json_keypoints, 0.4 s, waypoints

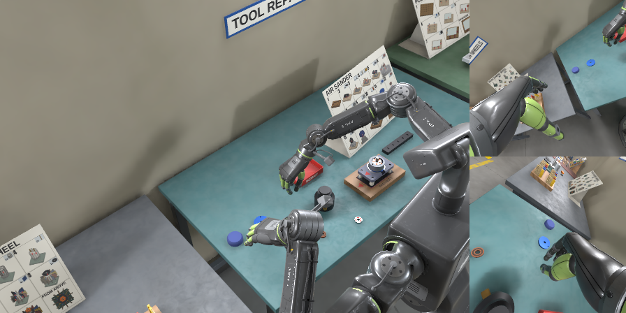R 533 -27 977, 0 0 -100, 31 95 0, 1, tips 15 35 124, 16 59 126, 6 43 74, -10 40 66, -21 39 59. L 291 342 1248, 0 0 -100, -100 0 0, 96, tips 15 12 123, 21 -106 124, 4 -106 125, -13 -107 122, -28 -104 102. Base. Camera -199 862 2266, 55 -47 -69, -72 -69 -10
{"right": {"points": [533.6, -27.7, 1097.5, 529.9, -37.1, 977.4, 536.4, -17.1, 977.5], "thumb": [15.1, 35.1, 124.5], "index": [15.8, 58.7, 125.8], "middle": [6.4, 43.4, 74.0], "ring": [-9.8, 40.1, 66.2], "little": [-21.3, 38.8, 59.4]}, "left": {"points": [291.1, 342.2, 1367.9, 232.8, 342.1, 1248.0, 348.8, 342.1, 1247.7], "thumb": [15.1, 12.0, 123.1], "index": [21.1, -105.7, 124.2], "middle": [4.0, -106.2, 125.3], "ring": [-12.6, -106.9, 121.5], "little": [-28.2, -104.4, 102.2]}, "base": [0.0, 0.0, 0.000]}

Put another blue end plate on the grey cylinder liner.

{"right": {"points": [586.4, 80.4, 1038.2, 582.7, 70.3, 918.3, 591.9, 89.1, 918.2], "thumb": [15.0, 34.5, 124.5], "index": [16.0, 59.2, 125.5], "middle": [6.4, 43.4, 74.1], "ring": [-9.9, 40.3, 65.9], "little": [-21.0, 38.8, 59.4]}, "left": {"points": [291.2, 342.6, 1367.7, 232.9, 342.4, 1247.9, 348.9, 342.4, 1247.6], "thumb": [15.0, 12.0, 123.1]}, "base": [0.1, -0.1, 0.000]}
